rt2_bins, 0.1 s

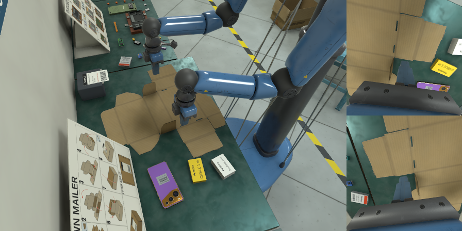R 516 -182 93, 0 1 -100, -17 99 1, 0. L 465 123 93, 1 -1 -100, -16 99 -1, 0. Base. Camera 627 662 870, -13 -59 -80, -97 24 -2

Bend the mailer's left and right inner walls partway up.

0 123 107 123 128 128 128 255 116 146 123 128 128 128 254 128 128 128
